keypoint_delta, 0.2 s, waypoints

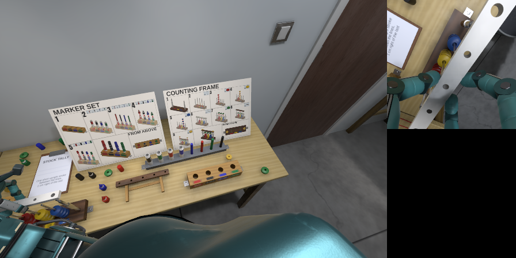R -527 538 127, 0 100 0, 26 0 -97, 29, tips 0 -26 152, 19 11 151, -18 11 151. Base. Head -35 52. Camera 1526, 0 79 62, 100 0 0

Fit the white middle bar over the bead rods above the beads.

R487507488504501485497501514t500507497i496498498m504498499 B500500500 E500500
